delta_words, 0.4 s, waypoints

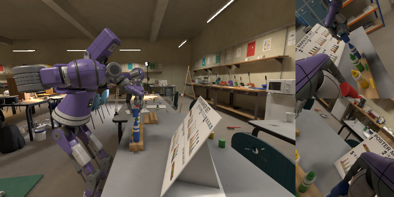R -63 158 653, 0 100 0, 95 0 32, 14, tips 15 26 124, 16 66 125, 7 44 63, -11 42 56. L -73 160 892, 0 100 -1, -32 1 95, 14, tips 15 -26 124, 15 -65 125, 6 -44 63, -10 -42 56. Base. Camera 1181, 0 15 99, 100 1 0

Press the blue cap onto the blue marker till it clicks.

R right 1 down 20 tipaway 1 tipleft 2 close 14t501516496i502485495m500500500r500500500 L left 2 down 19 close 13t501483495i503517495m500500500r500499500 B500500500
